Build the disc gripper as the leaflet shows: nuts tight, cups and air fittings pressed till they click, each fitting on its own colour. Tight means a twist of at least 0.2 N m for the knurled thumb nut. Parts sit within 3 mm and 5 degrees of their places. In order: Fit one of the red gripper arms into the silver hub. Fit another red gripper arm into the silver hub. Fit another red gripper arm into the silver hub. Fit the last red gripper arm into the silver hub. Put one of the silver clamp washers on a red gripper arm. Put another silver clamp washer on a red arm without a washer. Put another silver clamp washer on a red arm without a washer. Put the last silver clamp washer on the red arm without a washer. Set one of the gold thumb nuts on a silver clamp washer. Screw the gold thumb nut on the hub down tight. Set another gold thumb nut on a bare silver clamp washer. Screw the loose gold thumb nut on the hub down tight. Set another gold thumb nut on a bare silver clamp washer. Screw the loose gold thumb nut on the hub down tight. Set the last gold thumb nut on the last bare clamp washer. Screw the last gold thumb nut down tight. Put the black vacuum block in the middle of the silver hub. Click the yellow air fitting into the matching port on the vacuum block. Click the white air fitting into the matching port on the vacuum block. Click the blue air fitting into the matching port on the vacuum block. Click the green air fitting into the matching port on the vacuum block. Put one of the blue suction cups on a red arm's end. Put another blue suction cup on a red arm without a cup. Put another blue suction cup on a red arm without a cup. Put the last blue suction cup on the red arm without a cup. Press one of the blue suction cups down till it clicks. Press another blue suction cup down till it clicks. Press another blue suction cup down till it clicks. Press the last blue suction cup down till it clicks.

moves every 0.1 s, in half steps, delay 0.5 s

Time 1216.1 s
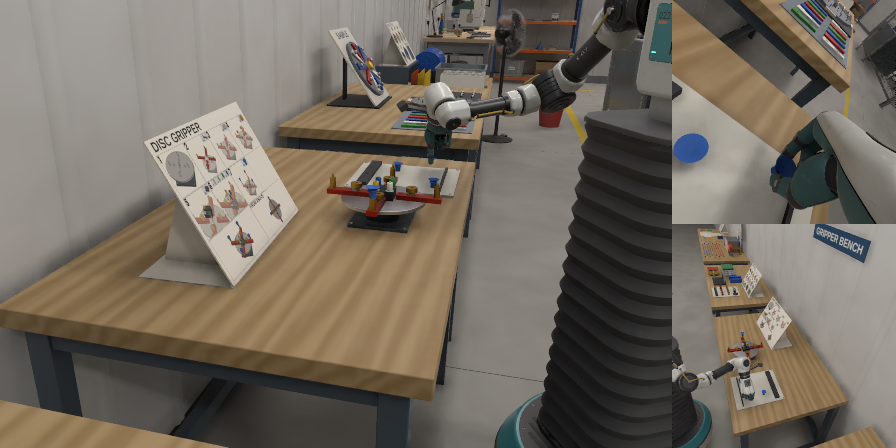C521 R574614683500600500521500598001t515536624i516559625m506544568r490540560l479540554e650559659

R496458481495492497500t502510497m500501499r500502499l500500499
R489442455490480493500
R484446420481464489500
R481456391474452485500
R482458382472444484500
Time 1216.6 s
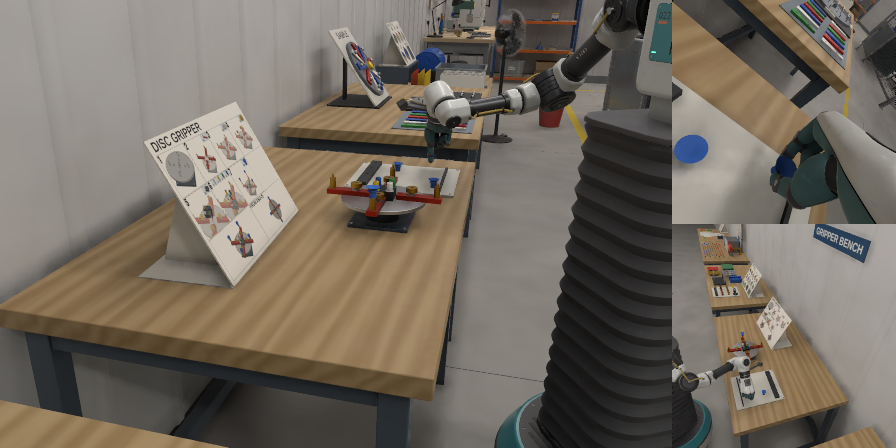C521 R573613683500600500521500598001t515536624i516559625m507544564r490541556l478542551e650559660

R487462383472440484500
R493464392474438488500
R497468397476436489500
R501468402478436490500
R503472406480436494500
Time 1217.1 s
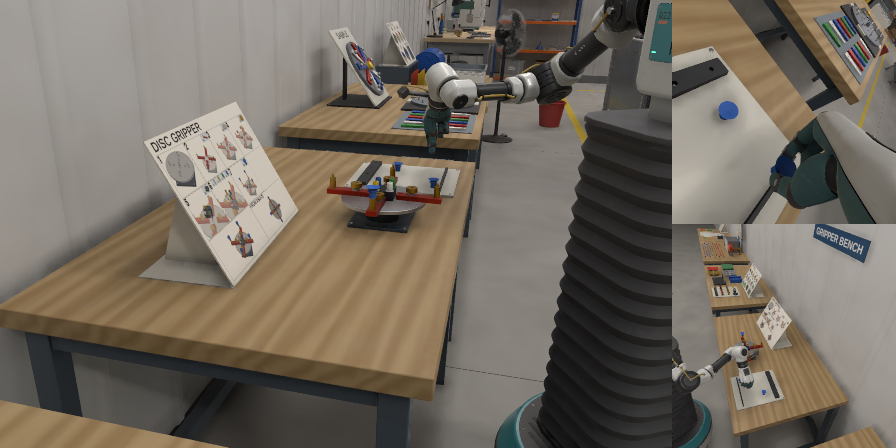C521 R571602666510599488496513599001t516536624i516559625m507545563r490543556l478542551e648554663

R504474411481436497500
R504478414482436498500
R503480416483436501500
R501482419485436504500
R500482421486434507500
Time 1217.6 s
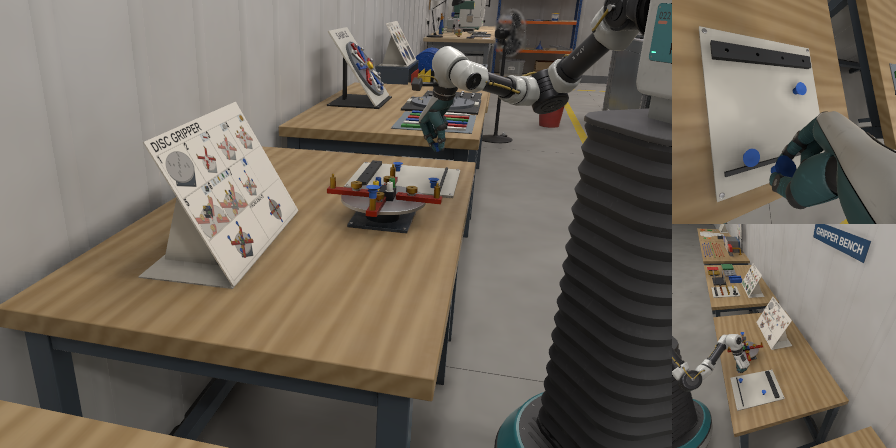C521 R571594640529593479449534579001t516536624i516559625m507545563r490543556l478542551e645560657

R497486421486436510500
R495488422487434513500
R492490422486436517500
R491492424487438520500
R486494423489440524500
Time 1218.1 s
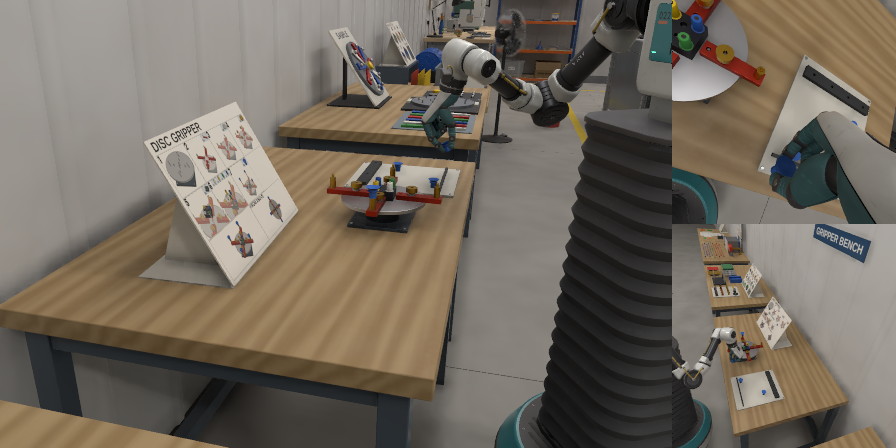C521 R573589620539591486416541536001t516536624i516559625m507545563r490543556l478542551e643566649

R483496421489440527500
R477496420491440532500
R473498417491442535500
R470500415493444539500
R467506416494448542500
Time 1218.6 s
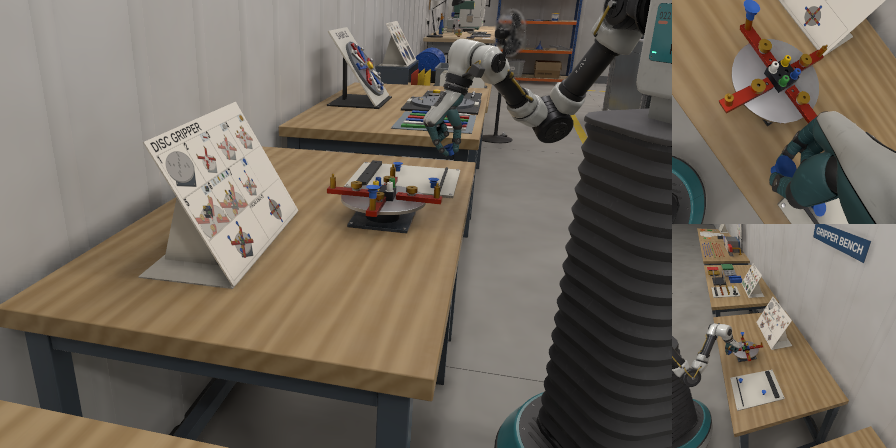C521 R571587602532595495407531482001t516536624i516559625m507545563r490543556l478542551e641574636

R473518432496460535500
R484538458497478522500
R497542483501492510500
R501526496
hold
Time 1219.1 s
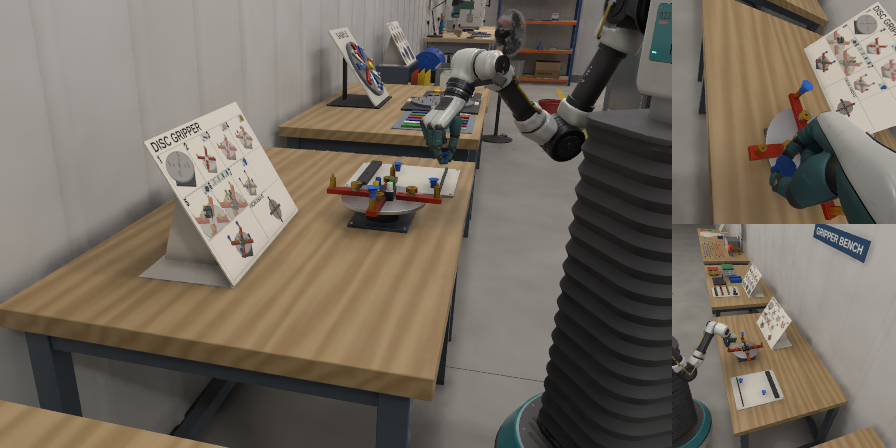C521 R564587583506600498423503437001t516536624i516559625m507545563r490543556l478542551e642582617

hold
hold
R499500497499500497500
R498504496
R498506496
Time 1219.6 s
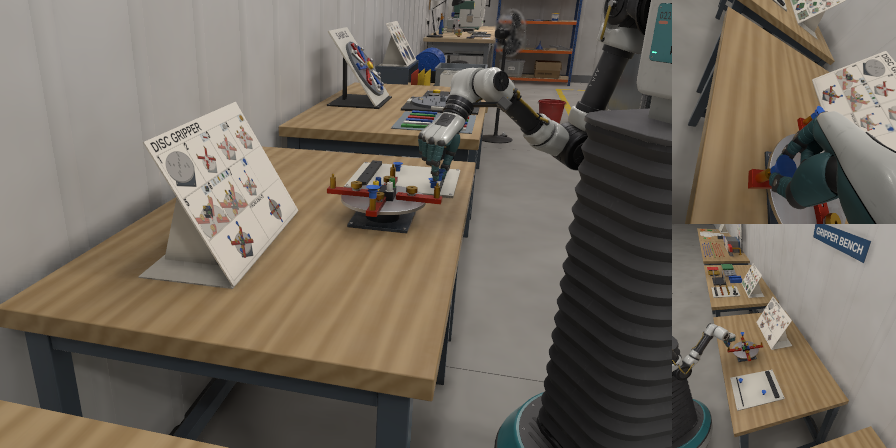C521 R560595575492600496433492426001t516535624i516559625m507545563r490543556l478542551e647585607

R501506496
R502506497
R501506498
R501506498
R501508498501500498500
R501504498
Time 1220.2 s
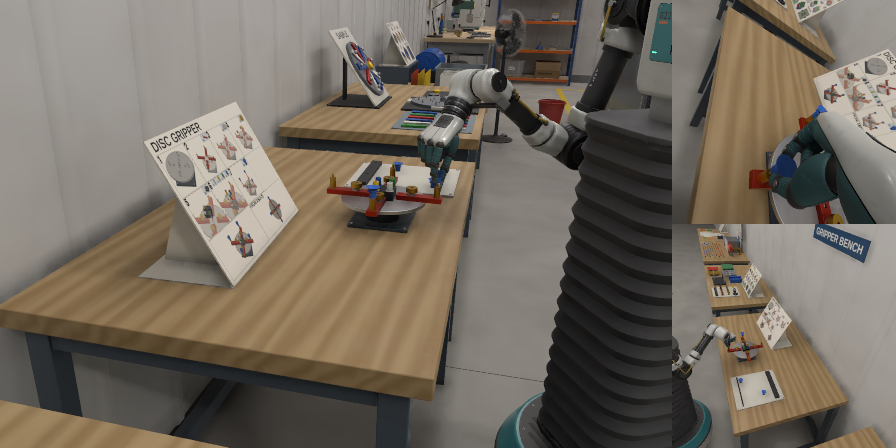C521 R560596575493600496433492426002t516535624i516560625m507545563r490543556l478542551e647585606

hold
hold
Rt501505499i501495499
Rt500499500i500499500
Rt500498500i500502500
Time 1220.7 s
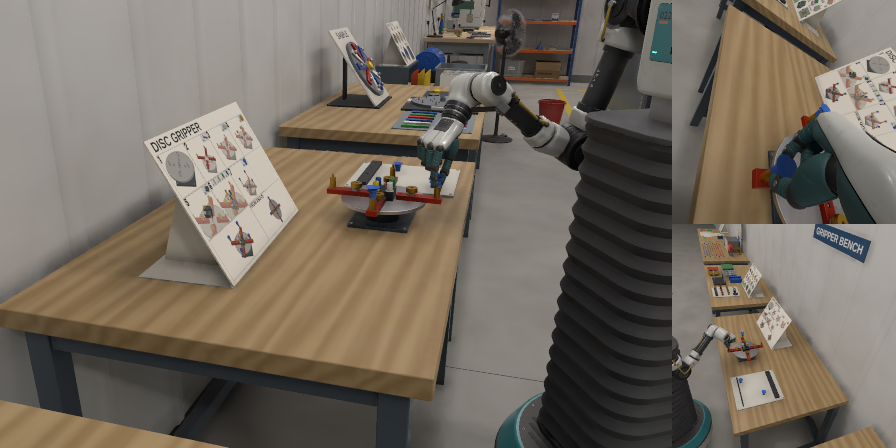C521 R560598575493600496433493426003t516535624i516560625m507545563r490543556l478542551e648585606

Rt500496500i500504500
Rt500490500i500511500m500500502r500499502l500499501
Rt500487500i500511500m500497504r500497503l501497503
Rt499491500i499508500m500499507r500498506l500499504
R501494498m500500506r500499504l501499503
R499478497m500501506l501500505
R502456501m500500504r500500502
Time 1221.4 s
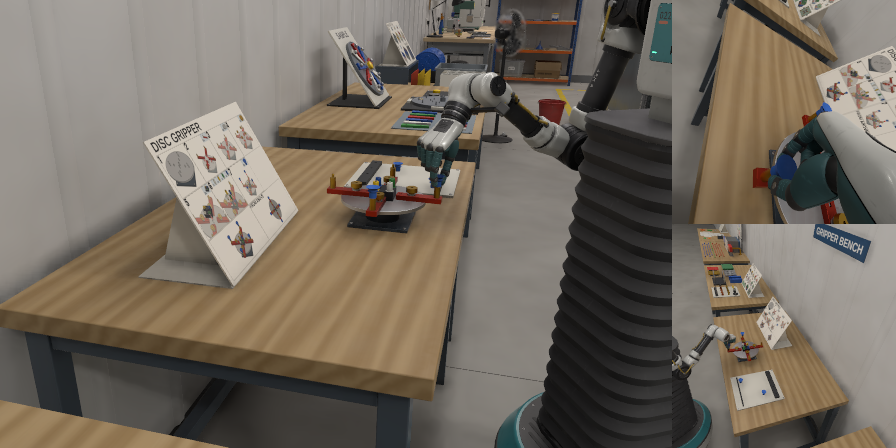C521 R560598575494600496433493426006t516532624i516562625m507545563r490543556l478542551e648585606

R504442522502508497500r500500502l500500504
R509442552504518491500m500500502r500500502l500500502
R512460590507534483500r500500502
R515478618510546478500r500500502
R514492630511556476500r500500502
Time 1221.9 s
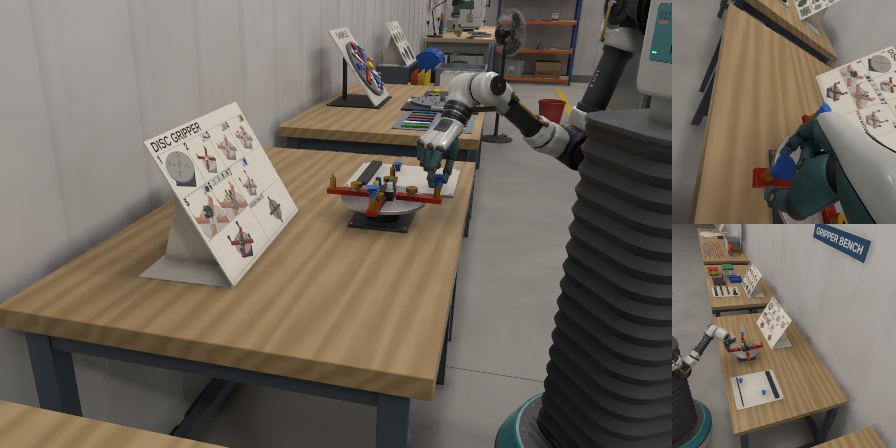C521 R560597575494600496433493426023t515520624i515573625m507544571r490540561l479539556e647585606

R507498630510560478500
R496502625507564483500
R484510624506566487500
R474518625504566493500
R466524626503562499500
